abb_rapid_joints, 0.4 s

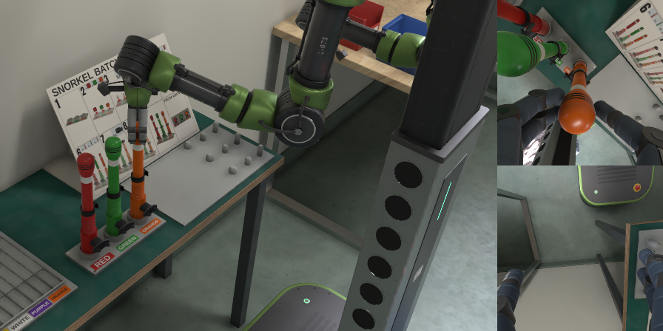R joints -7 -19 112 -40 -97 -87, 335 -259 947, 0 0 -100, 0 100 0, 126, tips 0 -75 146, 12 74 147, -12 74 147. L joints 30 -3 111 39 -98 111, 433 350 1030, -2 0 -100, 66 -75 -1, 32, tips 0 23 143, 12 -26 146, -12 -26 146. Torso joints 814. Base. Camera -468 1309 1984, 42 -67 -62, -80 -60 10
T_ROB_R: MoveAbsJ [-6.9,-19.3,112.4,-39.7,-96.9,-86.8], vmax, fine, tool0;
T_ROB_R: g_MoveTo 126.1;
T_ROB_R: Set_thumb [0.0,-74.9,145.6];
T_ROB_R: Set_index [11.5,73.7,146.7];
T_ROB_R: Set_middle [-11.5,73.7,146.7];
T_ROB_L: MoveAbsJ [30.3,-2.5,111.4,38.9,-98.2,110.6], vmax, fine, tool0;
T_ROB_L: g_MoveTo 31.8;
T_ROB_L: Set_thumb [0.0,23.2,143.1];
T_ROB_L: Set_index [11.5,-25.6,145.9];
T_ROB_L: Set_middle [-11.5,-25.7,145.6];
Set_torso [814.2];
Set_base [0.0,0.0,0.0];

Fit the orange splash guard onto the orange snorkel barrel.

T_ROB_R: MoveAbsJ [-6.9,-19.3,112.3,-39.7,-96.8,-86.7], vmax, fine, tool0;
T_ROB_R: Set_index [11.5,73.6,146.8];
T_ROB_R: Set_middle [-11.5,73.6,146.8];
T_ROB_L: MoveAbsJ [29.8,-2.3,117.2,39.7,-102.6,115.0], vmax, fine, tool0;
T_ROB_L: g_MoveTo 43.1;
T_ROB_L: Set_thumb [0.0,30.2,145.1];
T_ROB_L: Set_index [11.5,-29.7,147.0];
T_ROB_L: Set_middle [-11.5,-29.8,146.7];
Set_base [0.1,0.0,0.0];
